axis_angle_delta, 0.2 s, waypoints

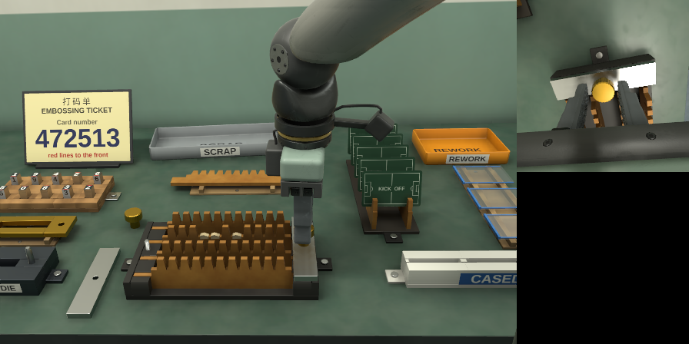R 355 236 866, 0 0 -100, -100 10 0, 33. Camera -205 260 1239, 88 5 -47, 4 -100 -3

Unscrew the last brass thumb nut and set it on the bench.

position: 0.0 0.0 0.0; rotation: 0.02 -0.20 0.98 0.1; gripper: 0.0
